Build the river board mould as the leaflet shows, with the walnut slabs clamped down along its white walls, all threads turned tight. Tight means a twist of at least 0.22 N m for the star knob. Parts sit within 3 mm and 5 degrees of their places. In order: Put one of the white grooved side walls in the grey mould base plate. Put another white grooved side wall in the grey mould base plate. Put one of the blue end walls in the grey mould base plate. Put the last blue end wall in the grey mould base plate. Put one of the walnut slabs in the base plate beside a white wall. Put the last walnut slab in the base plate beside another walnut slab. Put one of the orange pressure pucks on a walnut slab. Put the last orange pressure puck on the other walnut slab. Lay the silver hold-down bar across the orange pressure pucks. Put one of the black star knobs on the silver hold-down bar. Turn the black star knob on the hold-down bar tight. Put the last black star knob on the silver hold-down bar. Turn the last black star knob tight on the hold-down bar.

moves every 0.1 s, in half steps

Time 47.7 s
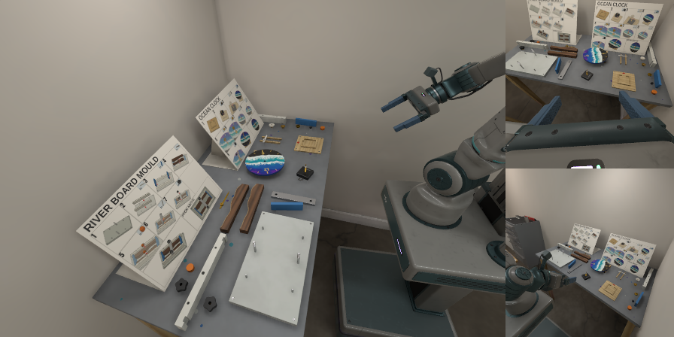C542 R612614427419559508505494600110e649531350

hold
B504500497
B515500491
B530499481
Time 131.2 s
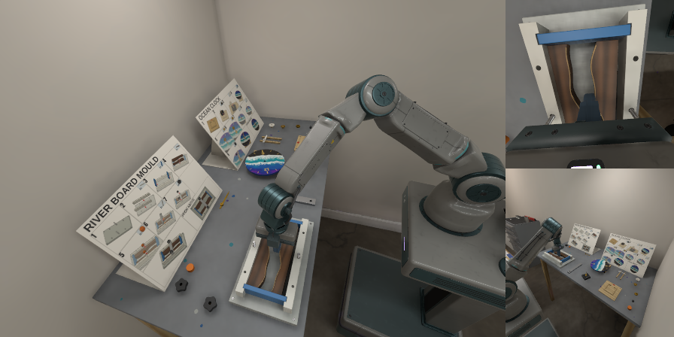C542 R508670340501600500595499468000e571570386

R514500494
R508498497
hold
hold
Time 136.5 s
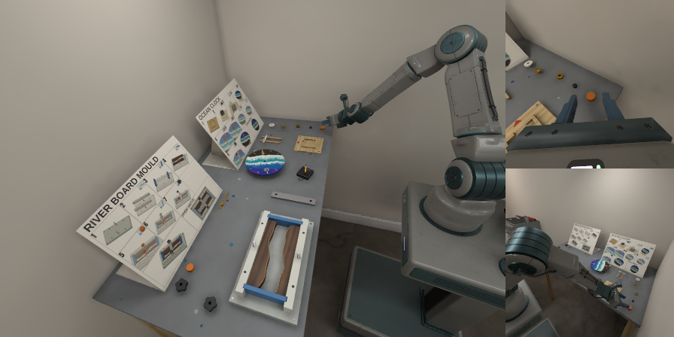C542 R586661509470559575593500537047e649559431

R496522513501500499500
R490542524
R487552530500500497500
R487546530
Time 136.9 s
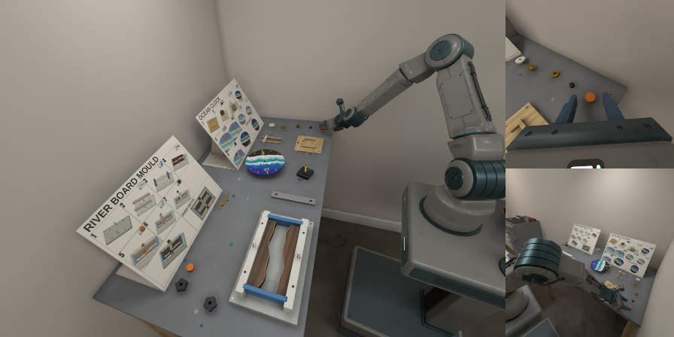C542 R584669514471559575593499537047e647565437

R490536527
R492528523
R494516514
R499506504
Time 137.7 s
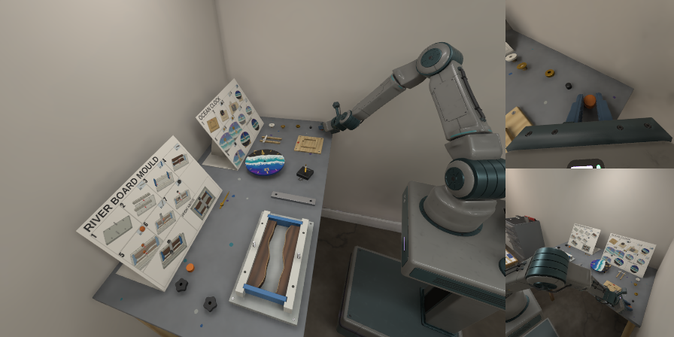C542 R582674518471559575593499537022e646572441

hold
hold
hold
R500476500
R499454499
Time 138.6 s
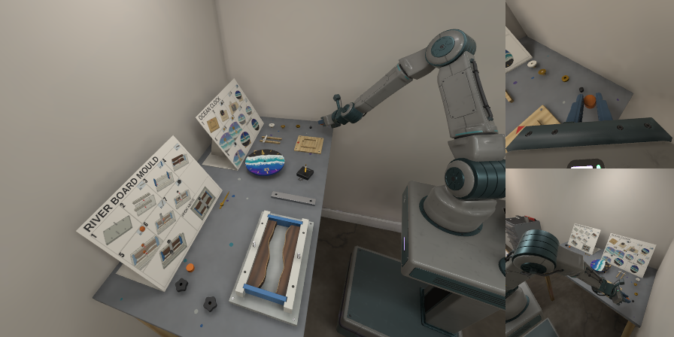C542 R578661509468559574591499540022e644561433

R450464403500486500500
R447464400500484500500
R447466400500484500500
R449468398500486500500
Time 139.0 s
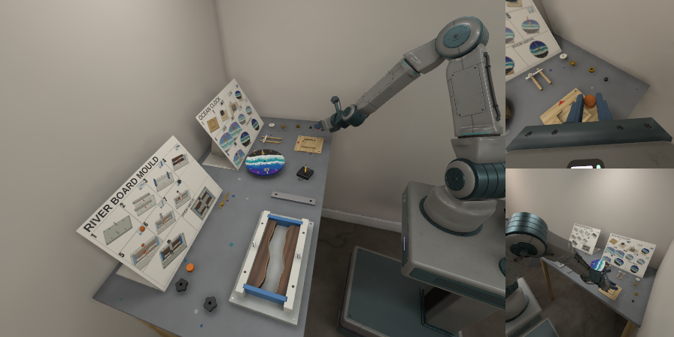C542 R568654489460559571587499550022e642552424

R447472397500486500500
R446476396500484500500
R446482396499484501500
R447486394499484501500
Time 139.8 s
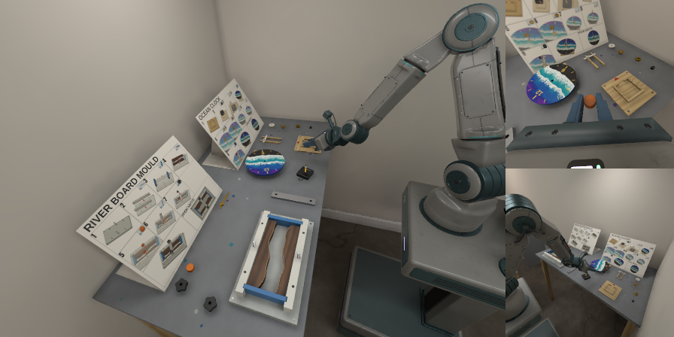C542 R546648445446559560574499567022e631542409

R447500394500484500500
R446500393499486501500
R446500393499486501500
R446500393499484501500
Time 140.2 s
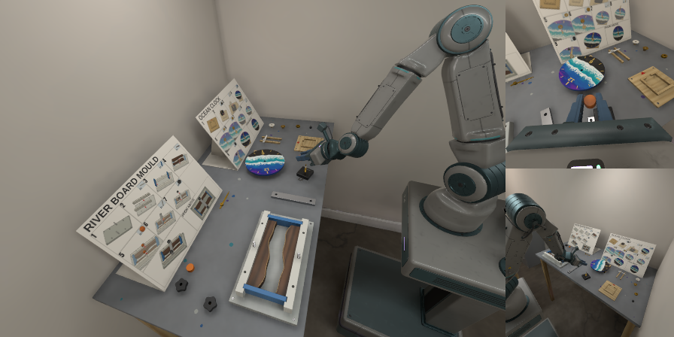C542 R535648424440559554567500574022e622542405

R447500391500484500500
R447500391500484500500
R447500391500486500500e448514488
R446502393499486501500
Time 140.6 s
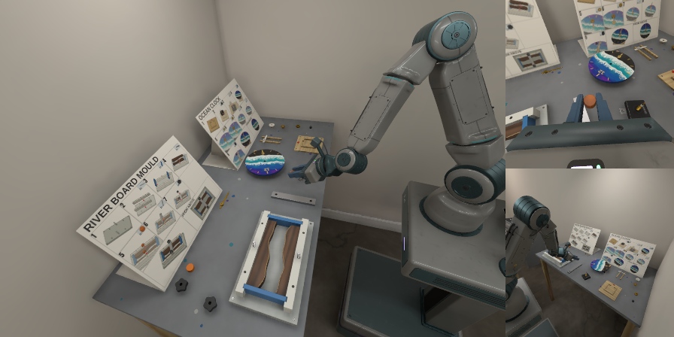C542 R525648401435559548559500581022e612544401

R447504394499484499500
R449504393500484500500
R450506391500484500500
R447508391499484501500
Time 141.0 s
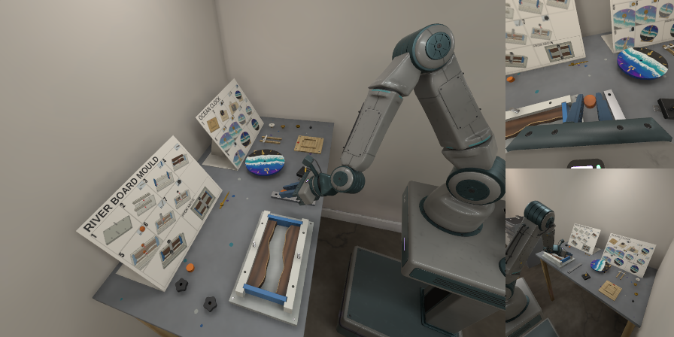C542 R514649379430559540549499587022e600548397

R447510394499486501500e432534478
R449512393500486500500e432538475
R449514393500484500500
R449514393500484500500
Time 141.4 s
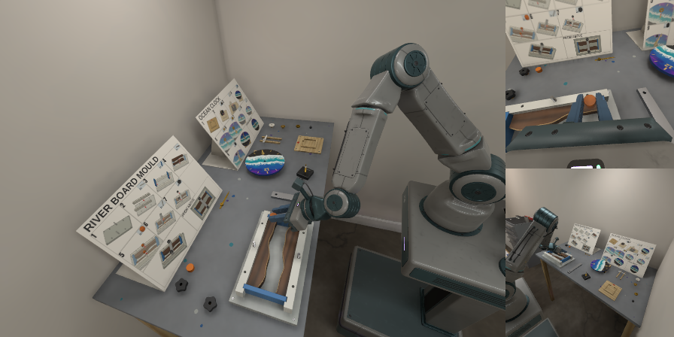C542 R503652357426559533540499592022e586556391

R450512397499484501500
R456516405499486501500
R469524432500490500500
R483530460500494500500
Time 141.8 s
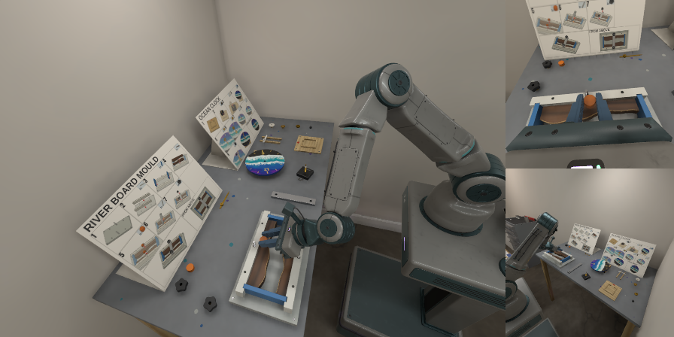C542 R495656340424559526532500595022e575563383

R493522484
hold
hold
hold
R501502501
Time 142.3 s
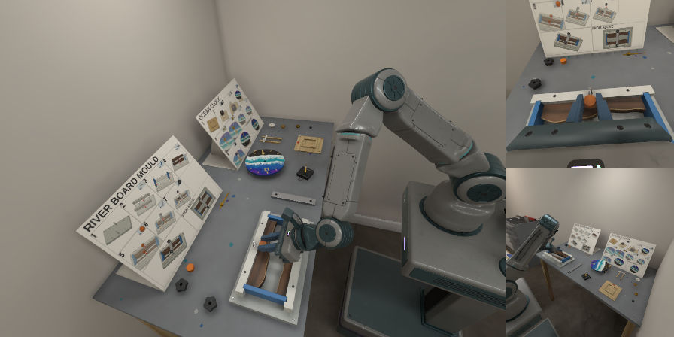C542 R495658339423559526532500595022e573566382

R501506501500500497500
R501510501
R499510501
R500510500
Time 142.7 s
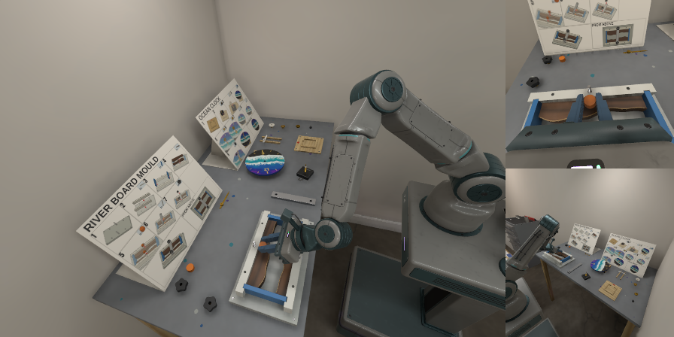C542 R495660340424560526532499595022e572567382

R500510500
R501510501
R501512501
R500512500
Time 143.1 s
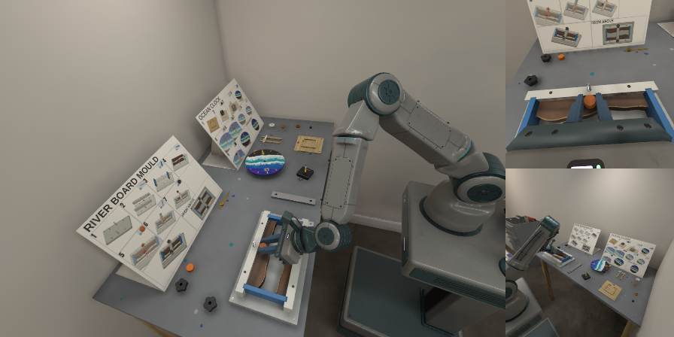C542 R495662340424560526532500595022e571568382

R500512500
R500510500
R501510501
R500510500
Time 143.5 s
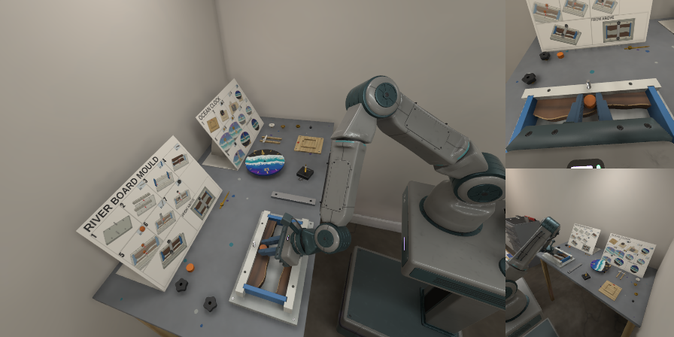C542 R495664340424559526532500595022e570570382

R500512500
R500500500
hold
hold
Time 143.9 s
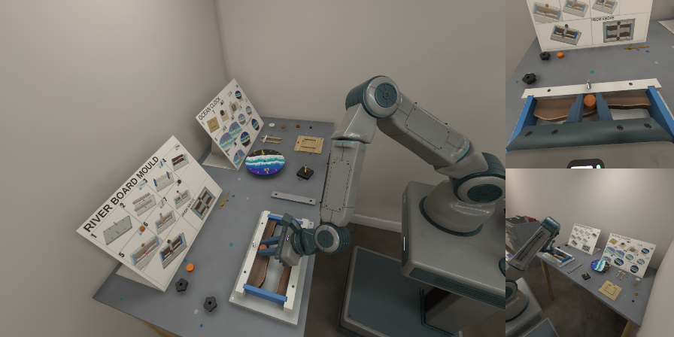C542 R495664340424560526532500595022e570570382

hold
hold
hold
R500500500500500500515
hold
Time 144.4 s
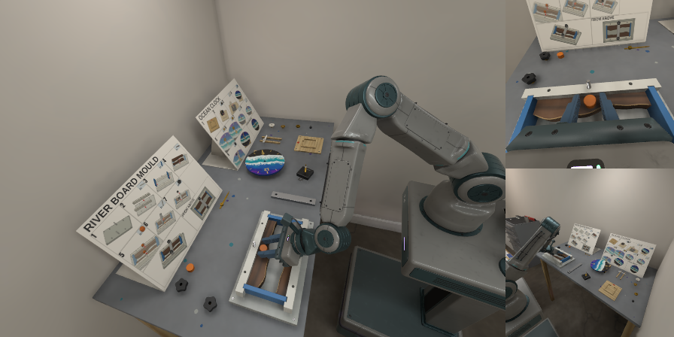C542 R495664340424560526532500595037e570570382

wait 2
R500496500
R507476499
R510452496
R496438493500494500500
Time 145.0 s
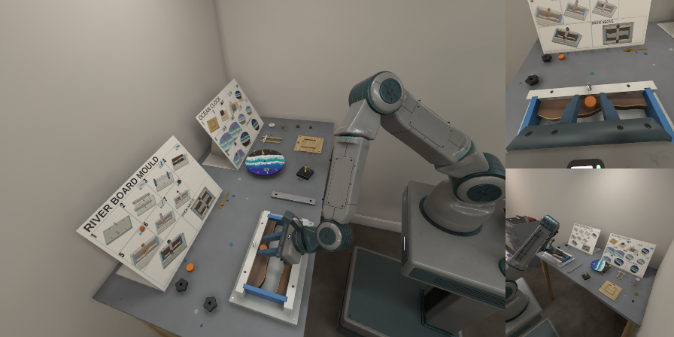C542 R496660339424560526532499595037e573566382

R469438492500488500500
R431448493500480500500
R402460491499472501500
R385476491500468503500
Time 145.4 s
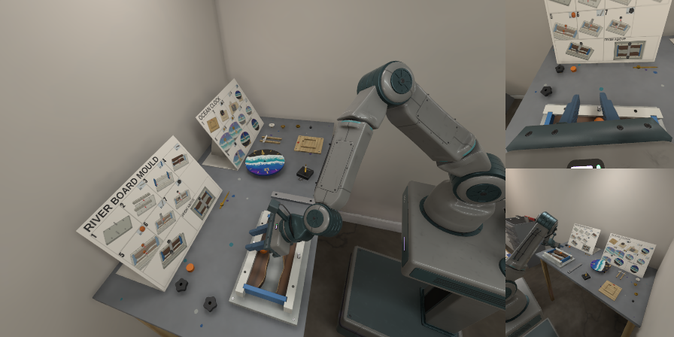C542 R484649337421560515519500598037e576563384

R383492491501468501500
R384506489500468500500
R387518489499468501500
R395538492500468503500
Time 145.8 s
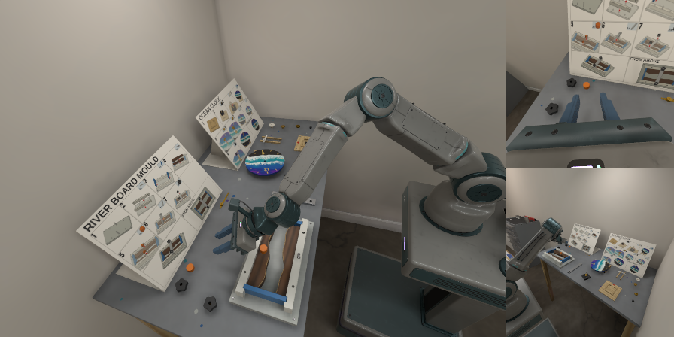C542 R460649335420560498497500600037e568573385

R411554491500470503500
R439558493499478501500e463572500
R466550497499488501500
R487530499
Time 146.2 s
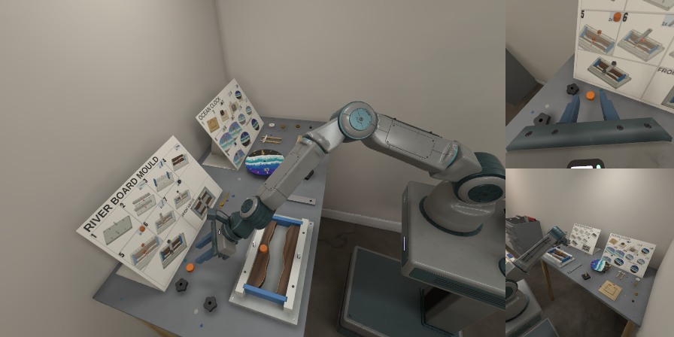C542 R446660334421559485482500598037e561587384

R497512500500498500500
hold
hold
R484522496
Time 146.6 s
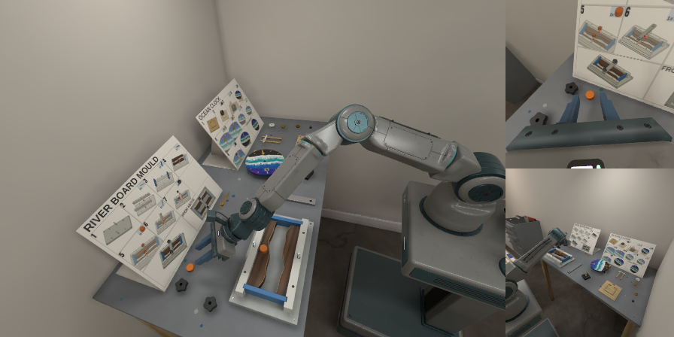C542 R446661334421559484481500598037e560588384

R469542492503500500500
R462554490
R465546493
R469538495
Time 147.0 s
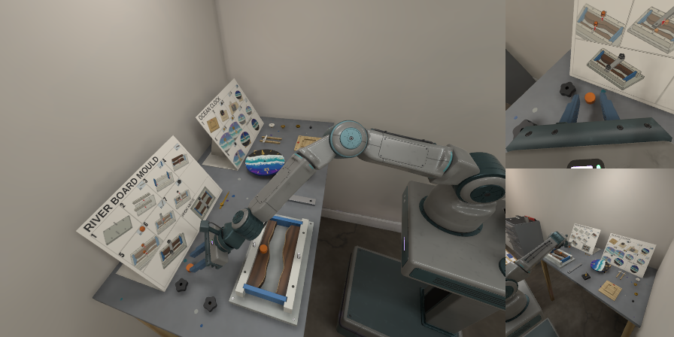C542 R439670332421559485481499598037e556597378

R473530496
R483516497
R496504499
hold
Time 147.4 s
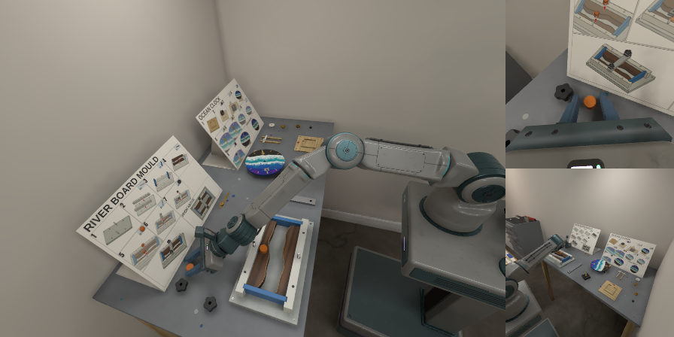C542 R436675331421559485481499598037e554602375

R501500501500500500463
hold
hold
hold
hold
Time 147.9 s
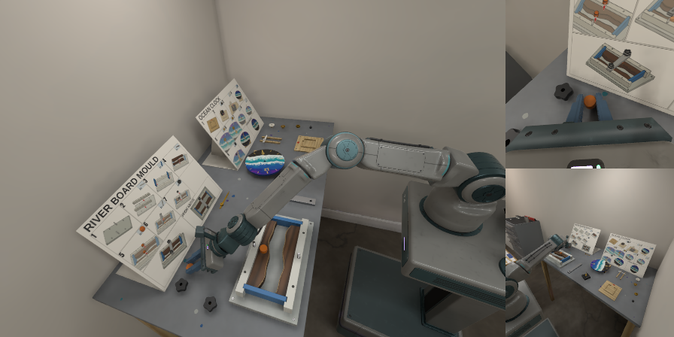C542 R436675331421559485481499598022e554602375

R500500500
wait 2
R500478500
R503456500
R508440500500502500500
R520440500500504500500
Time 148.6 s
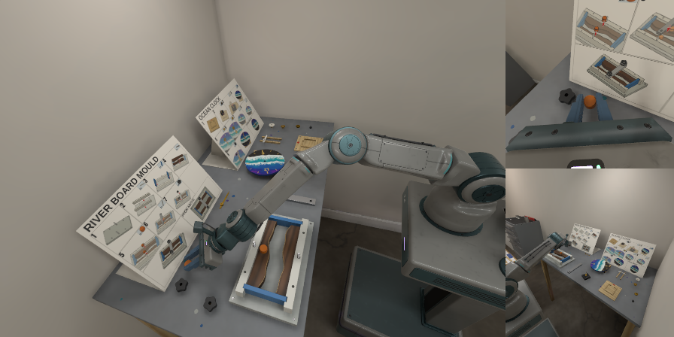C542 R436668331421559485481499598022e555597375

R542438500500510500500
R565436502500516500500
R585436502499520499500
R593444502499520499500
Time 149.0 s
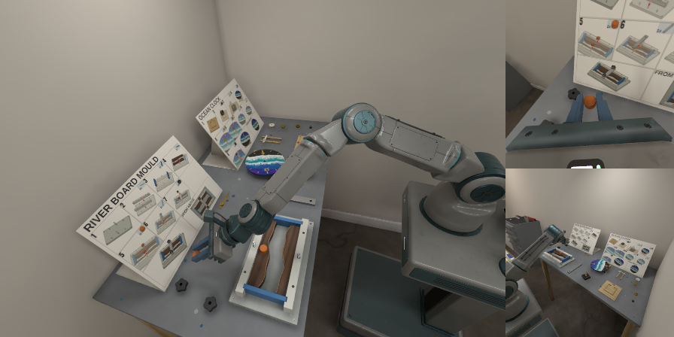C542 R448655332419559493491499600022e562581379

R600460501499520499500
R606476501500522500500e544436512
R610490502501522499500
R612498504501520499500
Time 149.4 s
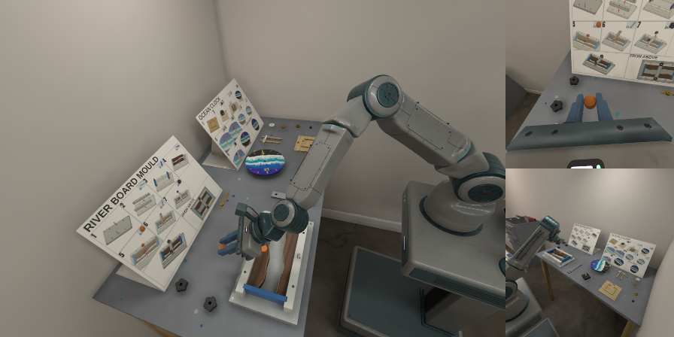C542 R469648332419558505505499600022e571567381

R613502502499520499500
R612506501499522499500
R612514501499522499500
R612522501501522499500
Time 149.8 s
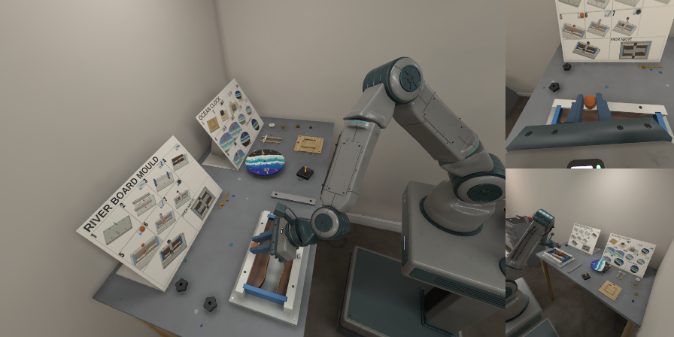C542 R492649333420559515519500598022e578558379

R607528502501520499500
R596532502500518500500
R566538501499514499500
R537540500e477524494
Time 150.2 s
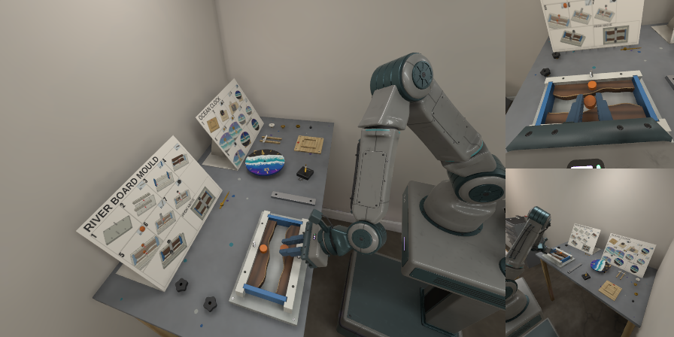C542 R511655333423558525531500595022e579557375

R514528500500504497500
hold
hold
hold
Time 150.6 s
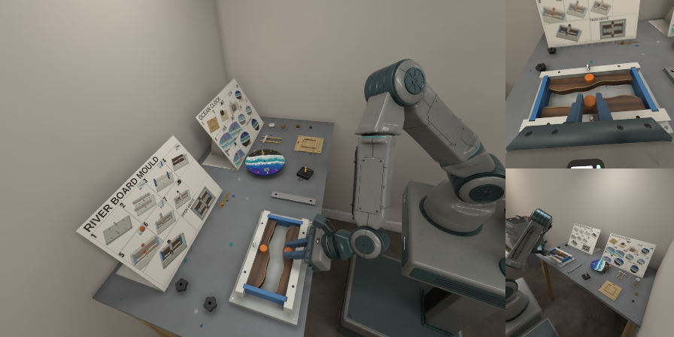C542 R513658333424559526532500595022e577559375

R500502500
R500504500
R501508501
R501510501503500500500
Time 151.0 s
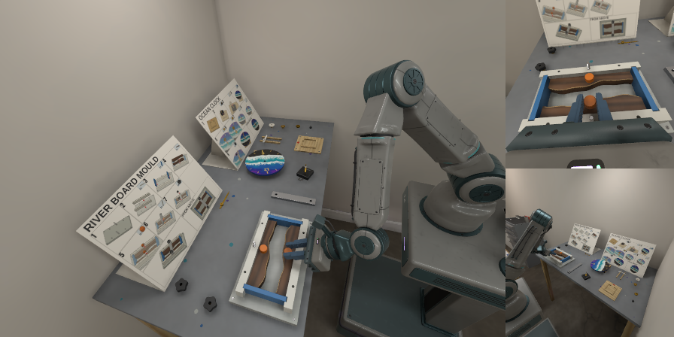C542 R513659333424559526532500595022e576560375

R501510499
R500510497500500500500
R500510500
R501510501
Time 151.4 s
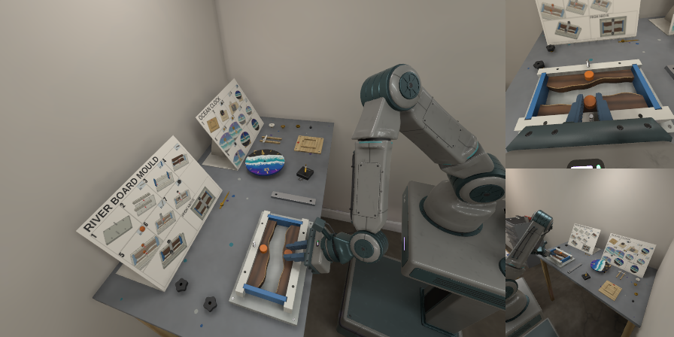C542 R513661333424559527533499595022e575561375

R500510500
R500512500
R500510500
R501510501
